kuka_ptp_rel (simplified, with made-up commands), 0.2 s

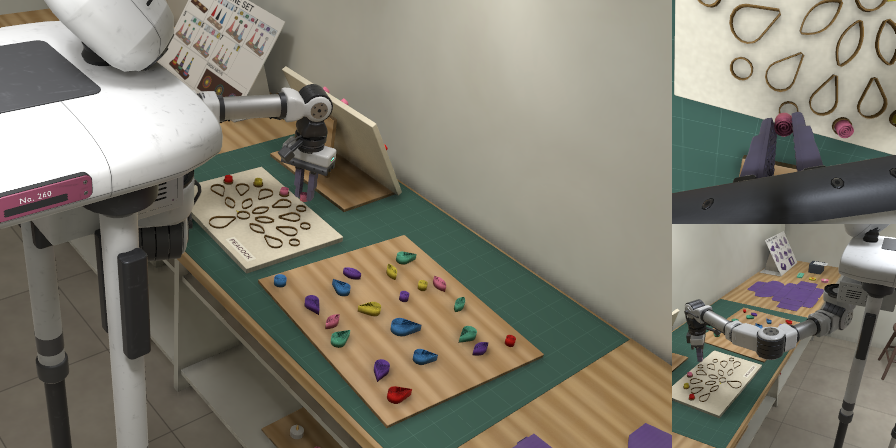R joints -69 90 89 90 90 91 131, 751 224 864, 0 0 -100, -46 89 0, 18. Torso joints 598. Base. Camera -296 -977 1843, 58 60 -55, 77 -63 11

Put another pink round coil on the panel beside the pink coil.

PTP_REL {A1 -0.38, A2 -0.64, A3 0.28, A4 -0.22, A5 0.55, A6 -0.34, A7 0.77}
GRIP(14.0)
